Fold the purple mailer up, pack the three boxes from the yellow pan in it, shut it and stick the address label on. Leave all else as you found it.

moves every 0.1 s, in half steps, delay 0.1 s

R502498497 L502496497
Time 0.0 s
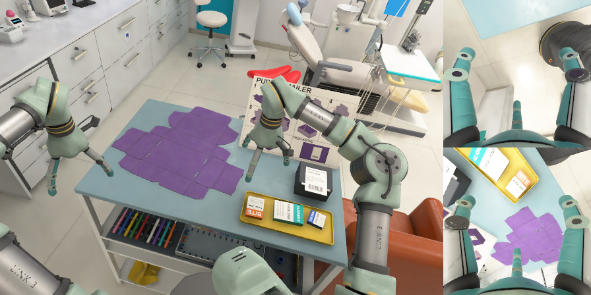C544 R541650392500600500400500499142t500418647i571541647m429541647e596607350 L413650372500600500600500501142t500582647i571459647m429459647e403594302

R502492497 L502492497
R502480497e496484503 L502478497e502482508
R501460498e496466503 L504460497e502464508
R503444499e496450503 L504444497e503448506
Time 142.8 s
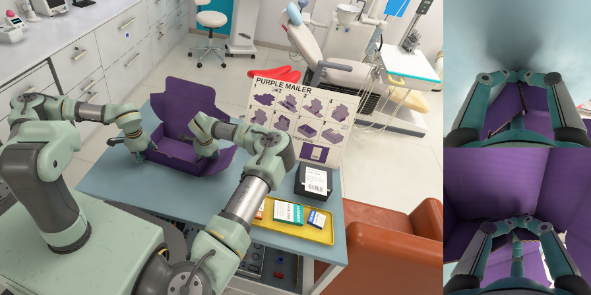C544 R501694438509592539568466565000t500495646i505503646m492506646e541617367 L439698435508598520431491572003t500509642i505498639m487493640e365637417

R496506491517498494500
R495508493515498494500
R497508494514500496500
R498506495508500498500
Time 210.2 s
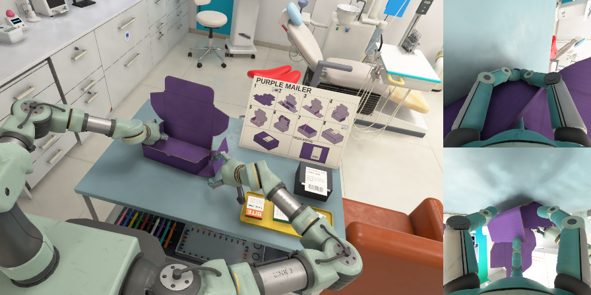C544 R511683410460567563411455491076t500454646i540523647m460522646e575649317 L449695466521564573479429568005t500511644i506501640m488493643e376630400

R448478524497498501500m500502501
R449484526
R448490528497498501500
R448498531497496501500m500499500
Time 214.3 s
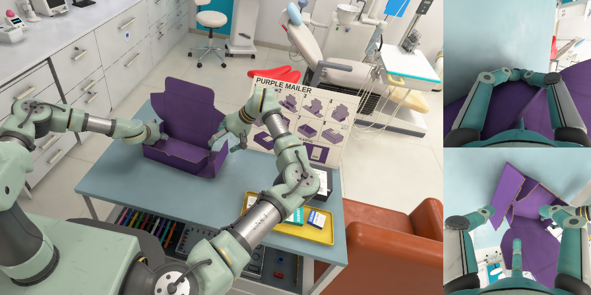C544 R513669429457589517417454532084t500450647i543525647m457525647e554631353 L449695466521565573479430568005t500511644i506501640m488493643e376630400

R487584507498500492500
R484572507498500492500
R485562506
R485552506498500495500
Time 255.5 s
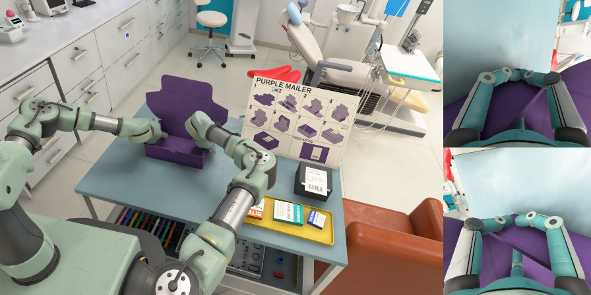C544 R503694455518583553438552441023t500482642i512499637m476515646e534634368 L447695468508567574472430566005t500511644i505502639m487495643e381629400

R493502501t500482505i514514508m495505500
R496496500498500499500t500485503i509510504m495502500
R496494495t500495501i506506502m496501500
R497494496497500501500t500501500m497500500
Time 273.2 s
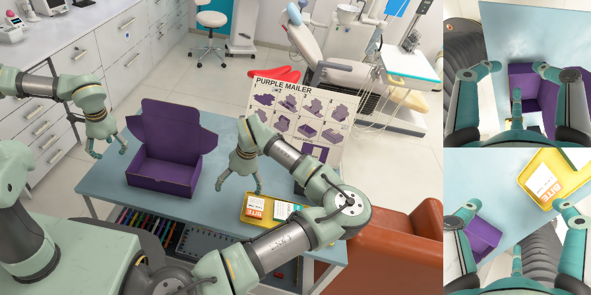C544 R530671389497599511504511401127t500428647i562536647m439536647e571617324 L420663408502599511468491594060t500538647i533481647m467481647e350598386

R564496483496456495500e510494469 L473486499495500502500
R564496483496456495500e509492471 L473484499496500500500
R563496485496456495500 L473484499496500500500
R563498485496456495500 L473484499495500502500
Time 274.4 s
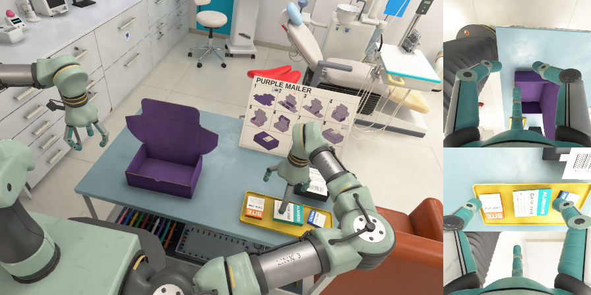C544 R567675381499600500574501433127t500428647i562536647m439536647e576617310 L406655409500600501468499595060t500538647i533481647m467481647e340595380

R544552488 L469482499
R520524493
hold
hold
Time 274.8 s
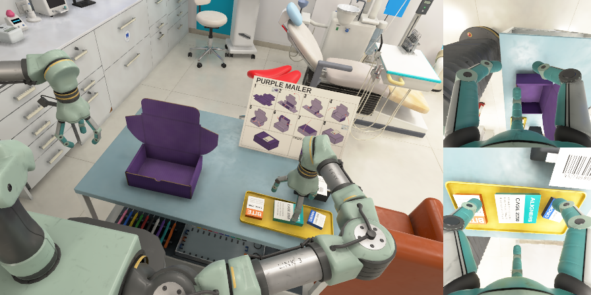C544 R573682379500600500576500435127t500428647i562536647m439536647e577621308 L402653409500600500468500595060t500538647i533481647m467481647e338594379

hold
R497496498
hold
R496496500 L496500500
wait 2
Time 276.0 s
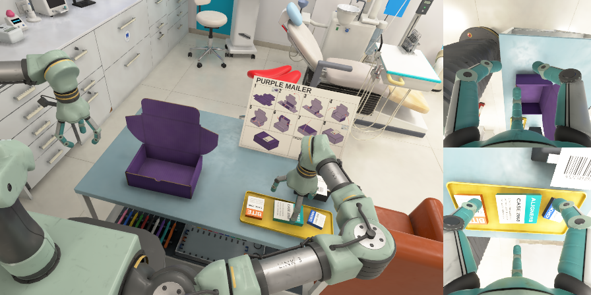C544 R572683380500600500576500435124t500430647i561535647m440535647e577621309 L402653409500600500468500595060t500538647i533481647m467481647e338595379

R498566492t500506501i493496501m508495501
R497560494t500513501i483491501m517490501
R497546496t500501500i498499500m502499500
R497532496t500493499i507504498m492505499
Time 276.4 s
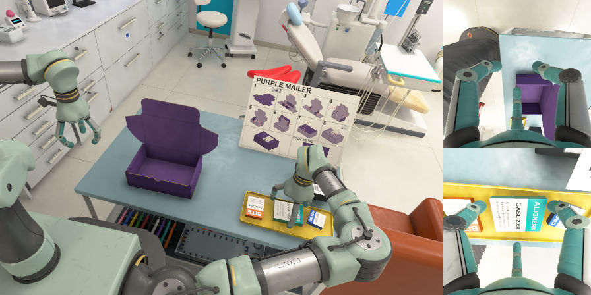C544 R573693379501600500576499435100t500441648i550530648m452528648e577625309 L402653409500600500468500595060t500538647i533481647m467481647e338595379

R497530494i511505498m488507498
Ri510503499
Ri504500500
Ri500499501
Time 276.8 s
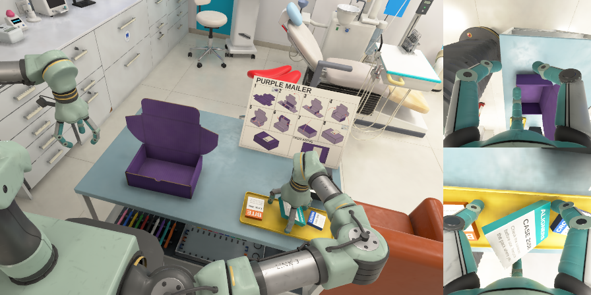C544 R572698379501600499576499435122t500431647i561535646m442534647e577626309 L402654409500600500468500595060t500538647i533481647m467481647e338595379

Ri498499501
Ri498499500
hold
hold
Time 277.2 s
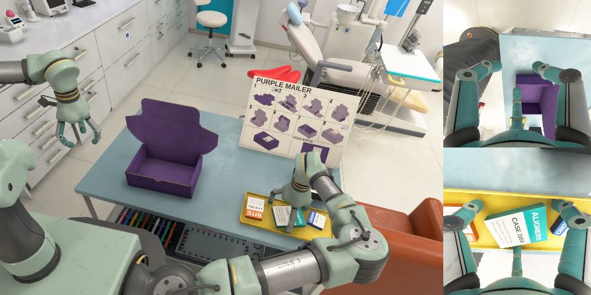C544 R572698378500600499576499435121t500431647i560534647m441534647e577626309 L402653409500600500468500595060t500538647i533481647m467481647e338595378

Rt500505500i496498500m504497500
Ri495498500
Ri495498500m504497500
Rt500502500i496497500m505498500
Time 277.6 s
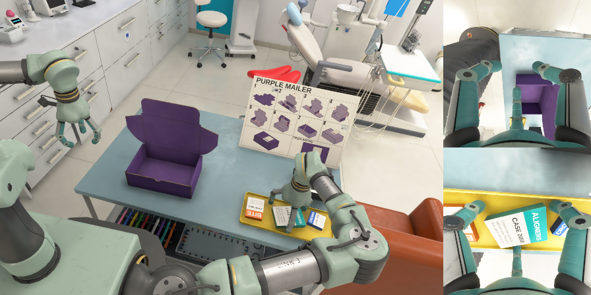C544 R572698379500600499576499435113t500435647i556532647m445532647e577626309 L402654409500600500468500595060t500538647i533481647m467481647e338595379

Rt500502500i496497500m505498500
Rt500502500i496497500m505498500
Rt500503500i495497500m504497500
Rt500504500i495498500m504497500
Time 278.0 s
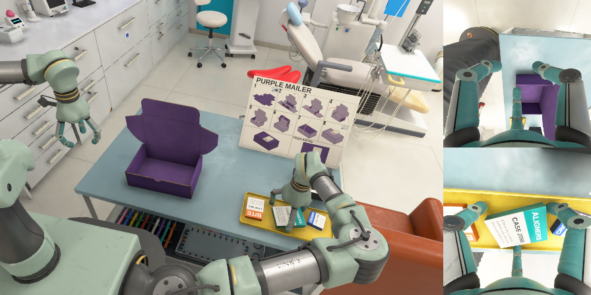C544 R572698378500600499576499435104t500438647i551529646m450529646e577626309 L402653409500600500468500595060t500538647i533481647m467481647e338595379

Rt500504500i495498500m504497500
Rt500504500i495497500m505497500
Rt500504500i495497500m505498500
Rt500504500i496497500m505498500
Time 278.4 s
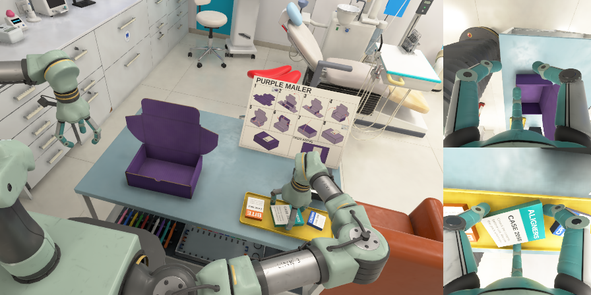C544 R572698378500600499576499435093t500442647i546526646m454526646e577626309 L402653409500600500468500595060t500538647i533481647m467481647e338595379

Rt500504500i496497500m505498500
Rt500504500i499500500m500499500
Rt500503500i495498500m505497500
Rt500507500i489494499m511493499
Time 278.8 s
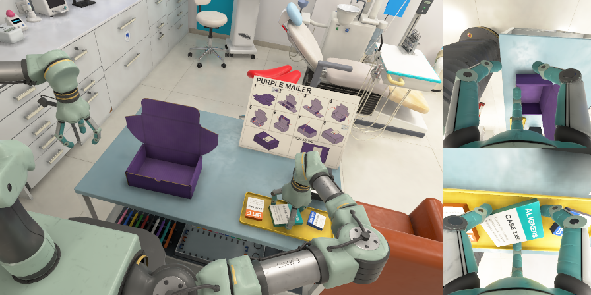C544 R572698379500600499576499435088t500446647i544525646m456526647e577626309 L402653409500600500468500595060t500538647i533481647m467481647e338595379

Rt500511500i484491498m517490498
Rt500510499i486493498m515491498
Rt500509499i490496498
Rm514491497
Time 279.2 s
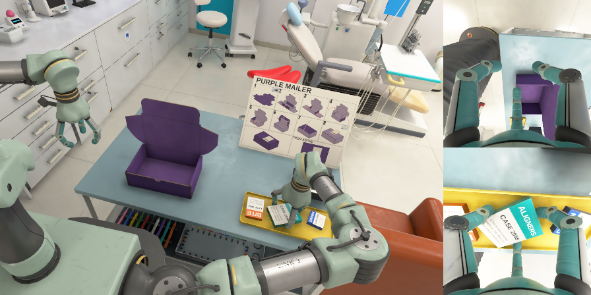C544 R572698378500600499576499435078t500449647i537520646m459524647e577626309 L402653409500600500468500595060t500538647i533481647m467481647e338595379

Ri493498499m514490497
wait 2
R498476499
R498454499i492499499m513490497
R493418501
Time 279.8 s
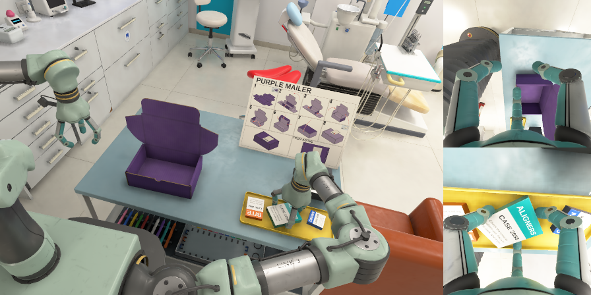C544 R572696379500600499576500435078t500449647i537520646m459524646e577625309 L402654409500600500468500595060t500538647i533481647m467481647e338595379

R480396503500498500500
R455388511500488500500m512489498
R429400520500476500500
R406428530498466499500
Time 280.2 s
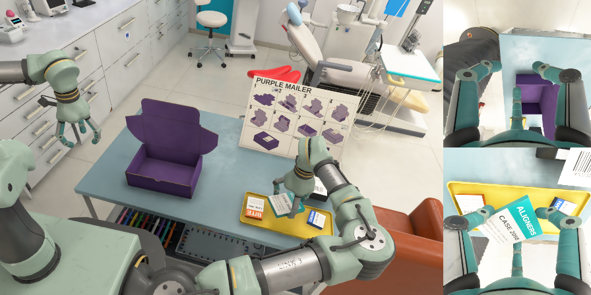C544 R568679380500600500579500439078t500449647i537521646m459524646e576618310 L402653409500600500468500595060t500538647i533481647m467481647e338595379

R389456534498464499500
R381478537500464500500m513488497
R379490536500464500500
R379494536500464500500
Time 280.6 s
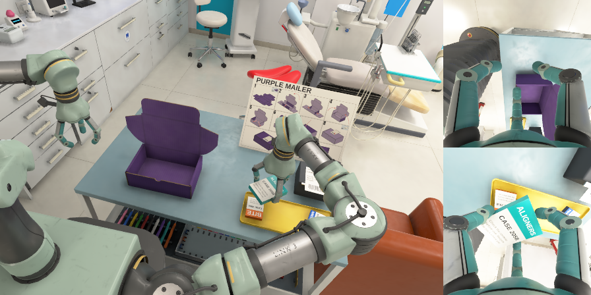C544 R548671386501600500591499458078t500449647i536521646m458523647e571613322 L402654409500600500468500595060t500538647i533481647m467481647e338595379

R378498537500464500500
R378498537501464503500
R378498537501464503500
R379496536499464502500i494499499
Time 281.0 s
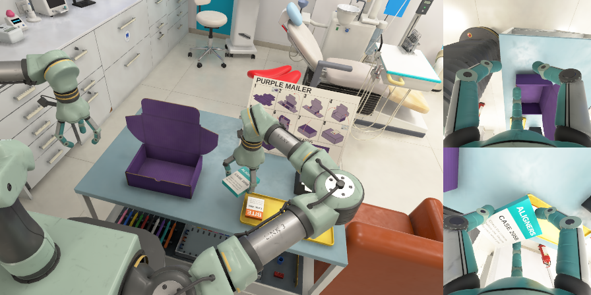C544 R526671394501600499598499480078t500449646i536521646m458523647e563610336 L402654409500600500468500595060t500538647i533481647m467481647e338595379

R378496537500464500500
R378496537500464500500
R378496537502464501500
R379498536502464501500t499509499i495499499
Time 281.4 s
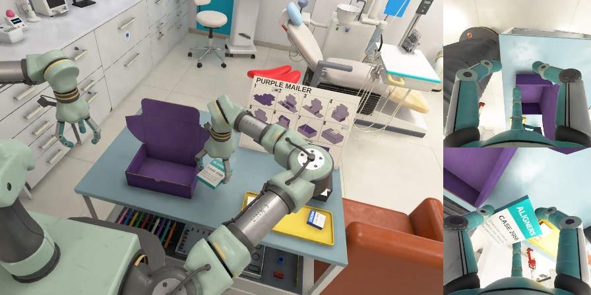C544 R504671401501600499600499503078t500449646i536521646m458523647e550608352 L402654409500600500468500595060t500538647i533481647m467481647e338595378

R381498537502464501500
R381498537502464501500
R381498537500466500500
R381500537500472500500
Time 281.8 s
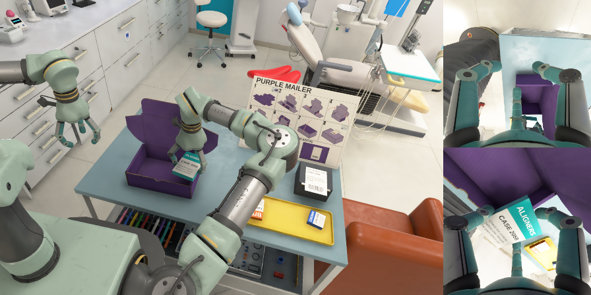C544 R482671408501600500597499525078t500449646i536521646m458523647e533607364 L401654409500600500468500595060t500538647i533481647m467481647e338594378

R382504535502480501500
R387522533
R398538530501496503500t499509499m512488497
R434534520t499509499i496500499
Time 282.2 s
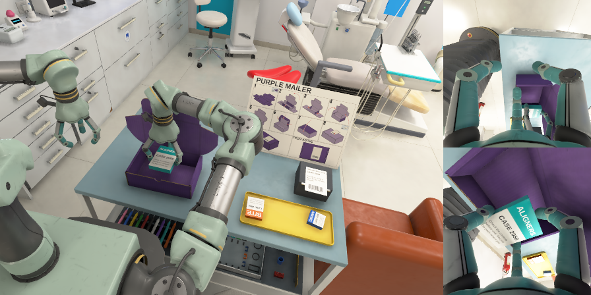C544 R461674415501600500593499536078t500449646i536521646m458523647e514610373 L401654409500600500468500595060t500538647i533481647m467481647e338594378

R470516508
hold
hold
hold
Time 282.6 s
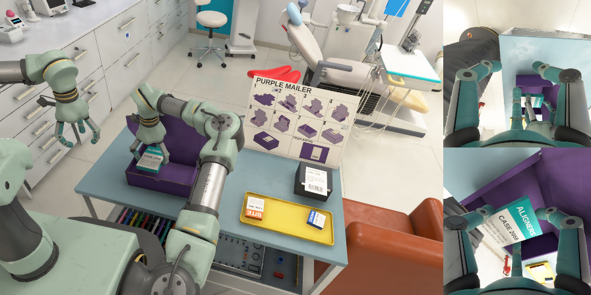C544 R454677417501600500593500536078t500448646i536521646m458523646e511611375 L401654409500600500468500595060t500538647i533481647m467481647e338594379

hold
hold
R502498497
R506500497
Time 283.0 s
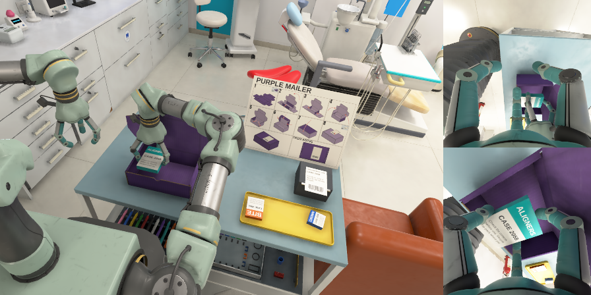C544 R454677417500600500593500536078t500448646i536522646m458523646e511611375 L401654409500600500468500595060t500538647i533481647m467481647e338595378

hold
hold
hold
Rt499510499i497499500m512487497
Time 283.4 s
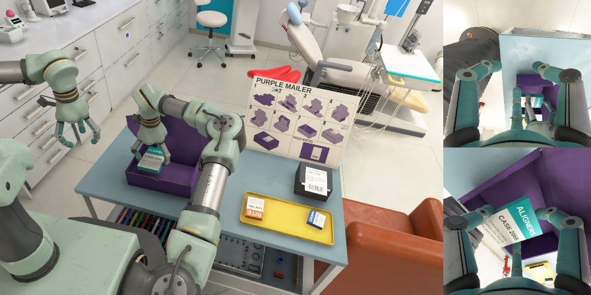C544 R455677417500600500593500536078t500448646i536522646m458523646e511612375 L401654409500600500468500595060t500538647i533481647m467481647e338595378

hold
R499510497
R497542496
R497570496501502498500
R500586496
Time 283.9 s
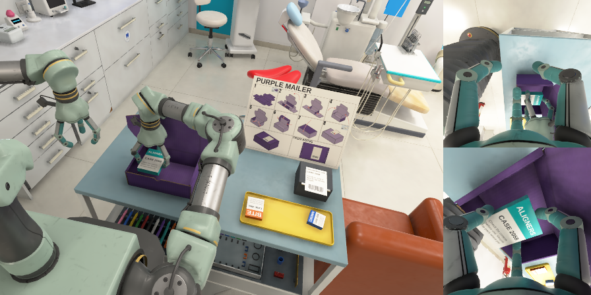C544 R454684417501600500593499536078t500448646i536522646m458523646e511616376 L401654409500600500468500595060t500538647i533481647m467481647e338595378

R500574496500500500500
R502554497
R502532497
R502522497
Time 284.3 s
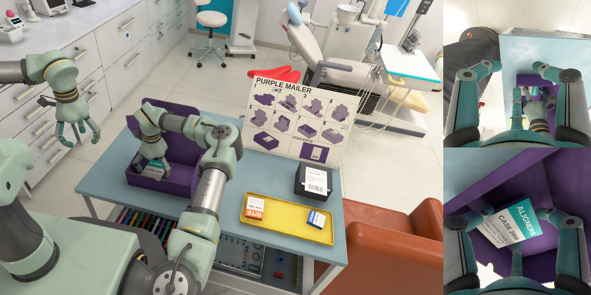C544 R454696417501600500593499536078t500448646i536522646m458523646e511623377 L401654409500600500468500595060t500538647i533481647m467481647e338595378

R502514497
hold
hold
R501498498
